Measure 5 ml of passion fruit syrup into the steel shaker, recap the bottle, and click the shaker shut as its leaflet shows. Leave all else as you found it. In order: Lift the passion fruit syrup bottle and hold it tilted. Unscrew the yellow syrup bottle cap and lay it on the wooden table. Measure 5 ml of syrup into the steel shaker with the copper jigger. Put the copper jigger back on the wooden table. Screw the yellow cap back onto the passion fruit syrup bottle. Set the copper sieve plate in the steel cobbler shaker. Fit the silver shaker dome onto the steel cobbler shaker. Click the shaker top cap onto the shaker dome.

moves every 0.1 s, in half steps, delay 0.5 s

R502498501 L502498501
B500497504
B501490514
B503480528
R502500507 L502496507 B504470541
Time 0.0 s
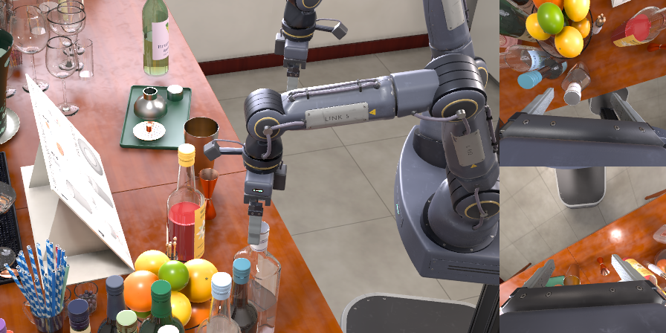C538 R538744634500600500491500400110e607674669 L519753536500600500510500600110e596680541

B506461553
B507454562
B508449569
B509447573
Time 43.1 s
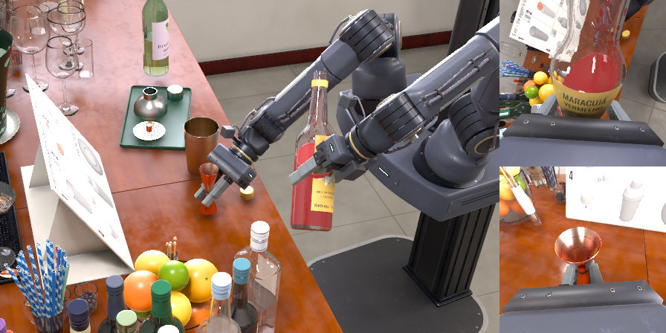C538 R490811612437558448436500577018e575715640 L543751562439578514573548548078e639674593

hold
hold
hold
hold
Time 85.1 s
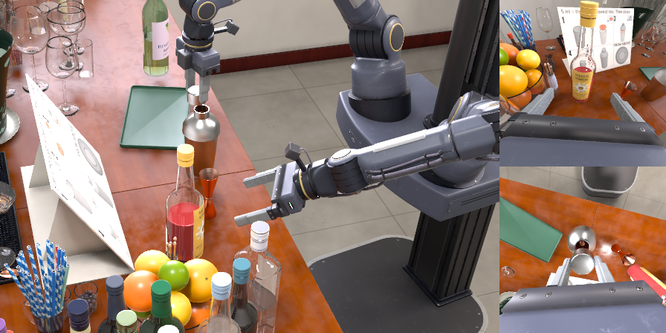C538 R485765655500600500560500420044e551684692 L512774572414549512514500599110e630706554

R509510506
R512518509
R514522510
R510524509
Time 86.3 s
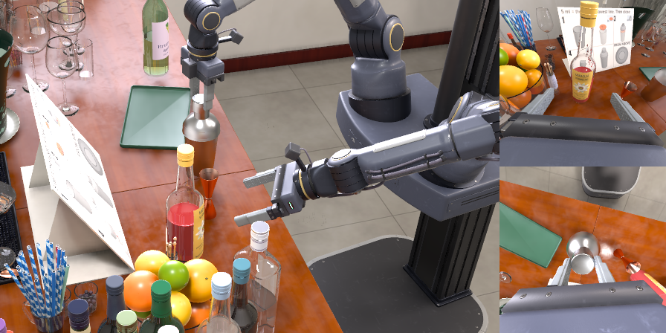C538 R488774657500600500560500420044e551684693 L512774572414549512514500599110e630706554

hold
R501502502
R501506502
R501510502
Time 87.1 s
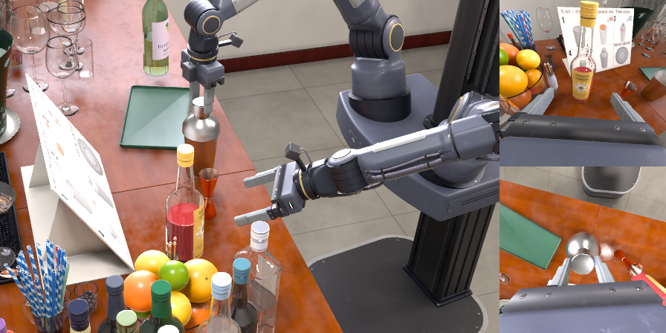C538 R488775657500600500560500420044e551684693 L512774572414549512514500599110e630706554

R501518502
hold
R501514504500500500524
R501508504
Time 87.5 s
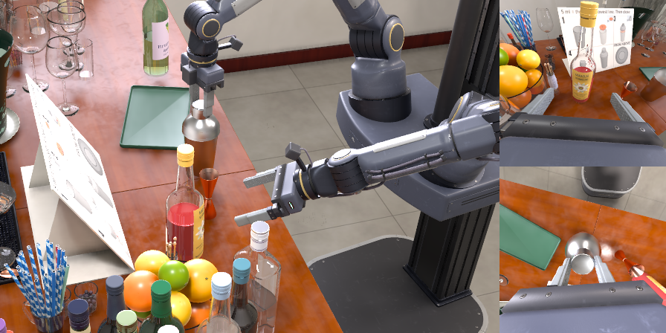C538 R488777657500600500560500420044e550685692 L512774572414549512514500599110e630706554

R501502504
hold
R501496502
hold
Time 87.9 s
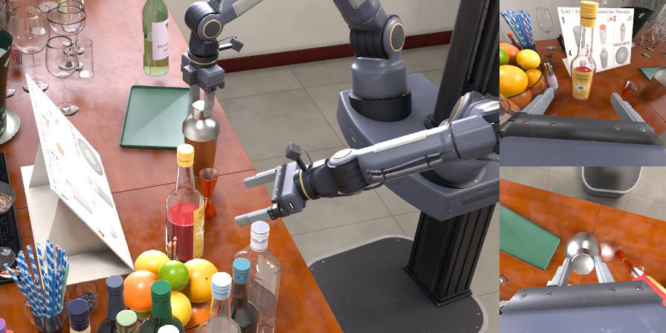C538 R488777657500600500560500420044e550685692 L512774572414549512514500599110e630706554

R502496501
hold
hold
hold
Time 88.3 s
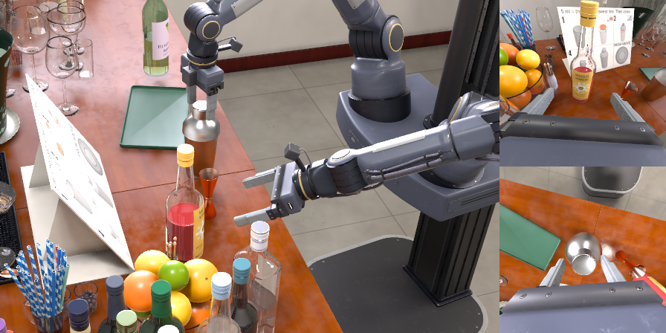C538 R488777657500600500560500420068e550685692 L512774572414549512514500599110e630706554

R501492502
R501484502
R501468502
R502456507
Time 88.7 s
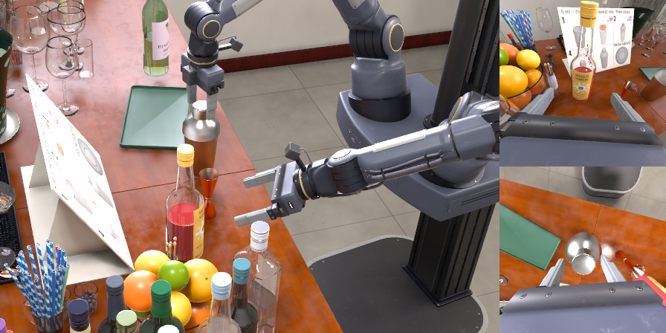C538 R488777657500600500560500420068e550685692 L512774572414549512514500599110e630706554

R508442517e521484516
R515436531e527478524
R521430547
R526436557
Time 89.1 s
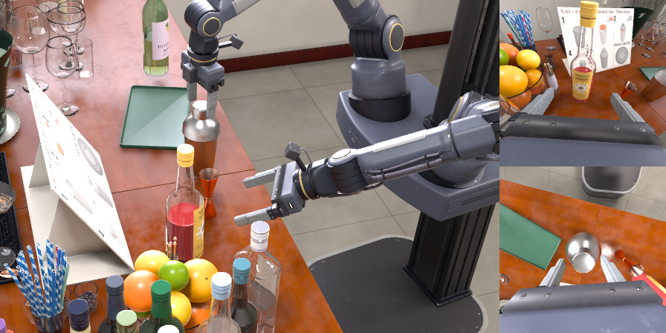C538 R488772657500600500560500420068e551684693 L512774572414549512514500599110e630706554

R526446559
R524456552
R517468538
R512480524
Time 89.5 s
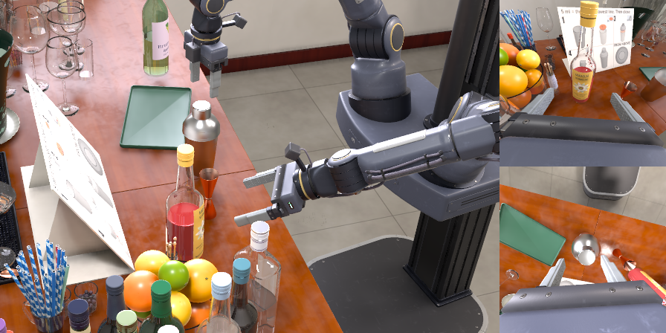C538 R491759665499600500560500420068e557679699 L512774572414549512514500599110e630706554

R507492512501500498500
R502496507
hold
hold
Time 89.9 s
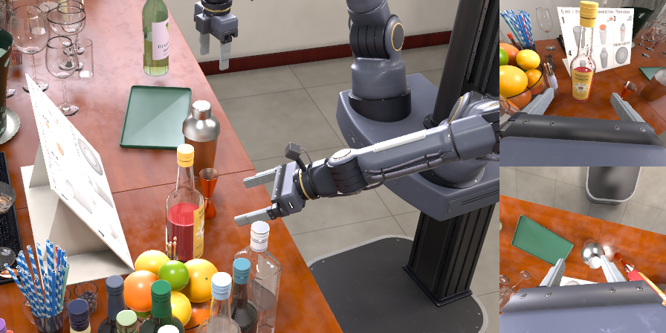C538 R495751674499600500560500420068e564675709 L512774572414549512514500599110e630706554

hold
hold
hold
hold
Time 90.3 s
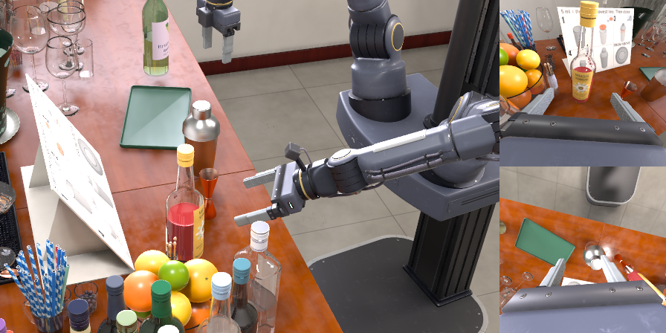C538 R496750675500600500560500420068e564674710 L512774572414549512514500599110e630706554

hold
hold
hold
hold
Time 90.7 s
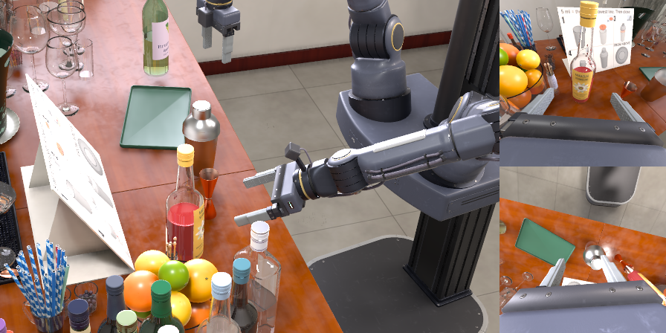C538 R496750675500600500560500420068e564675710 L512774572414549512514500599110e630706554

hold
hold
hold
hold
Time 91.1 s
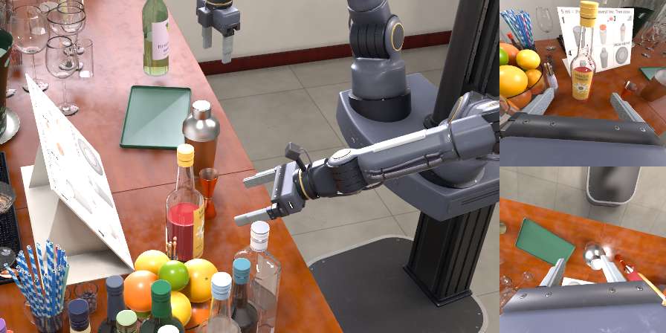C538 R496750675500600500560500420068e564675710 L512774572414549512514500599110e630706554

hold
hold
hold
hold
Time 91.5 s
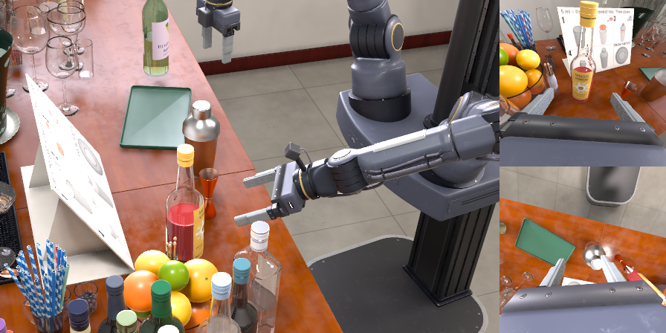C538 R496750675500600500560500420068e564675710 L512774572414549512514500599110e630706554

hold
hold
hold
hold
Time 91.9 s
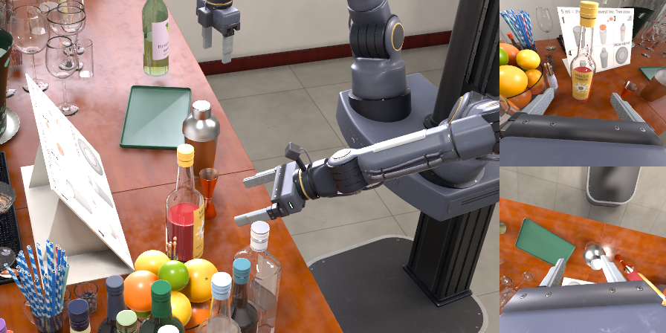C538 R496750675500600500560500420068e564675710 L512774572414549512514500599110e630706554

done
